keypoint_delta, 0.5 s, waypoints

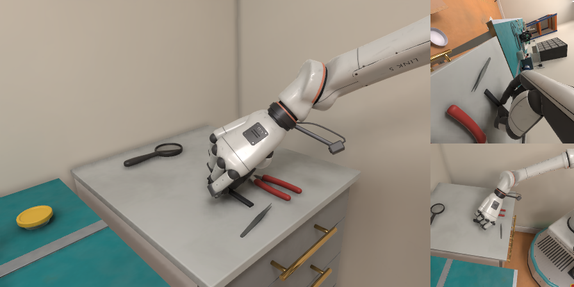R 8 351 604, -36 83 42, -75 1 -66, 0, tips 25 51 155, 27 79 157, 9 64 89, -14 60 80, -31 60 72. Camera 364, -1 37 93, 100 4 0

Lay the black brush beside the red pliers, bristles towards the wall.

R500504500504500503497500497t500497501i500503500m500500500r500500500l501500500
